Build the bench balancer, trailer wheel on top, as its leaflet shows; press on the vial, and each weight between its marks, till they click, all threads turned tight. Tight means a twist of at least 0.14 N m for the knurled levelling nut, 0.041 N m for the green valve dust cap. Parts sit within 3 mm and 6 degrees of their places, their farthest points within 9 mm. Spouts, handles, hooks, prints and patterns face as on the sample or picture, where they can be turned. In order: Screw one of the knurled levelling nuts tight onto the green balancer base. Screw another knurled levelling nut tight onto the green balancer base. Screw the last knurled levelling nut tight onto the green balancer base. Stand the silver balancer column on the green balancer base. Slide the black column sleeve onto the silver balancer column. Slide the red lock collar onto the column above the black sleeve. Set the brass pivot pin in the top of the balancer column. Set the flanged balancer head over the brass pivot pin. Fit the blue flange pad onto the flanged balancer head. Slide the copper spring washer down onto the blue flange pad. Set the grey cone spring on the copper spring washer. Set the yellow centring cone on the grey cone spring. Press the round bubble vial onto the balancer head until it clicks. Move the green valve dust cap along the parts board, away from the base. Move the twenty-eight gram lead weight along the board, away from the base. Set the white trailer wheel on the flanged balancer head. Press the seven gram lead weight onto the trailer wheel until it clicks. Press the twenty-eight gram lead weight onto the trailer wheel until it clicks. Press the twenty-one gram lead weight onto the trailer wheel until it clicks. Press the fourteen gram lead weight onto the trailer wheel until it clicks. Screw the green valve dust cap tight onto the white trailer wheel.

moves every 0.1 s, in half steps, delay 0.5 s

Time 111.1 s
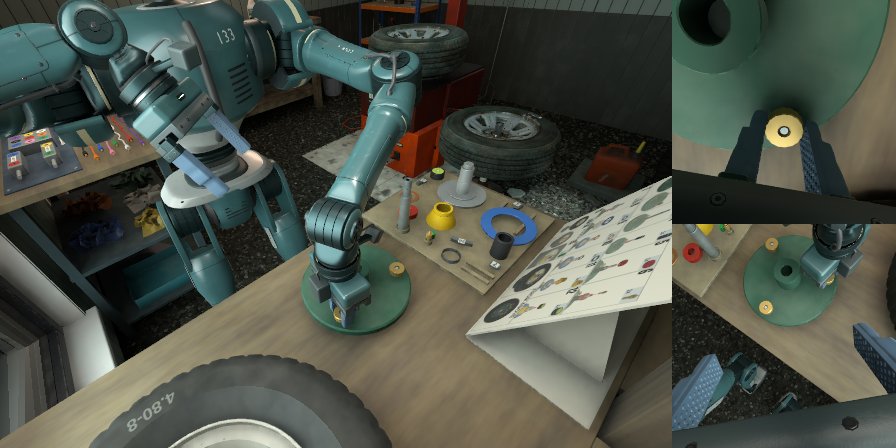C541 R458561358554584498495500400110e371526311 L495623333500600500534500406029e523546399

L500500502500618500500
L500500502500616500500
L500500502500608500500
L502500500500570500500
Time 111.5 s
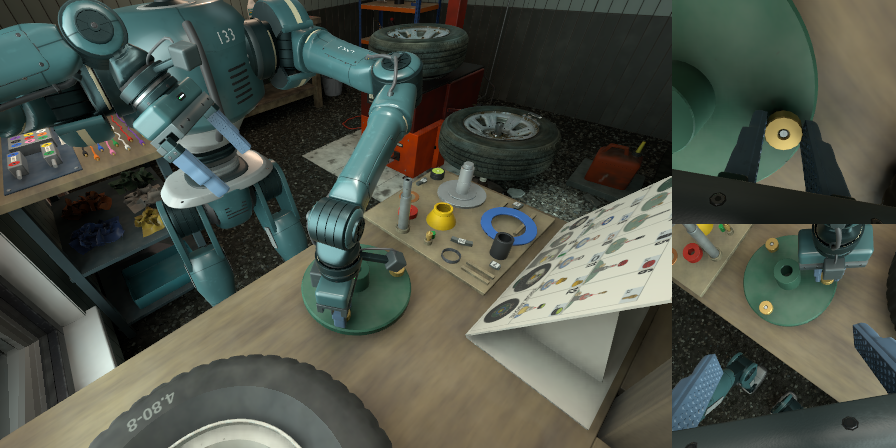C541 R458561358554584498495500400110e371526311 L496623333501600500456500410030e523546399

L502500500500530500500
hold
hold
L502500500500502500513
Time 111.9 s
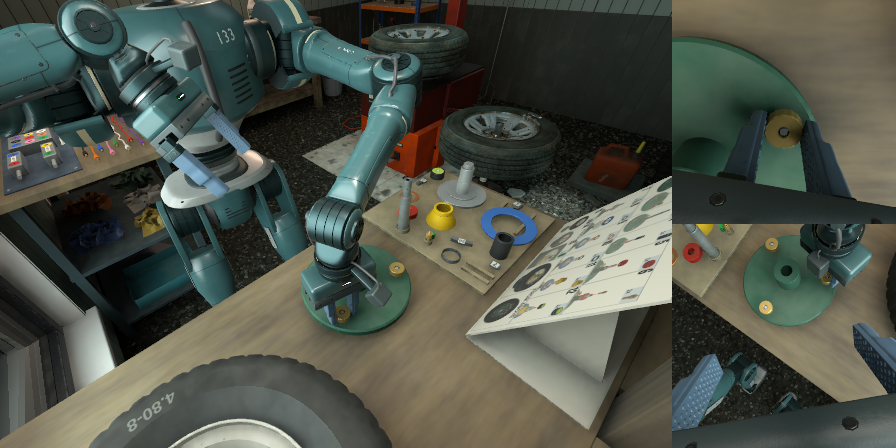C541 R458561358554584498495500400110e371526311 L496623333500600500404500471030e524547400

hold
hold
hold
hold
